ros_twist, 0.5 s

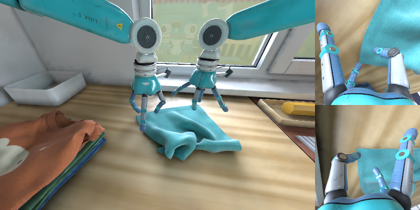R 509 -145 34, -1 1 -100, -84 54 1, 45, tips 0 -29 124, 92 0 112, 0 29 124, -96 0 108. L 468 35 34, -1 1 -100, -5 -100 -1, 44, tips 0 29 123, 93 0 112, 0 -29 123, -96 0 109. Base. Head 0 35. Camera 166 0 267, 82 0 -58, 0 -100 0

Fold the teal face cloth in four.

right_twist: {linear: {x: -0.002, y: 0.000, z: -0.030}, angular: {x: 0.00, y: 0.00, z: 0.00}}
right_gripper: {position: 0.045}
right_thumb: {thumb_x: 0.000, thumb_y: 0.000, thumb_z: 0.000}
right_index: {index_x: 0.000, index_y: 0.000, index_z: 0.000}
right_middle: {middle_x: 0.000, middle_y: 0.000, middle_z: 0.000}
right_ring: {ring_x: 0.000, ring_y: 0.000, ring_z: 0.000}
left_twist: {linear: {x: -0.005, y: 0.001, z: -0.031}, angular: {x: -0.02, y: -0.01, z: -0.02}}
left_gripper: {position: 0.045}
left_thumb: {thumb_x: 0.000, thumb_y: 0.002, thumb_z: 0.000}
left_index: {index_x: 0.000, index_y: 0.000, index_z: 0.000}
left_middle: {middle_x: 0.000, middle_y: 0.000, middle_z: 0.000}
left_ring: {ring_x: 0.000, ring_y: 0.000, ring_z: 0.000}
cmd_vel: {linear: {x: 0.000, y: 0.000}, angular: {z: 0.000}}
head: {pan: 0.00, tilt: 0.00}
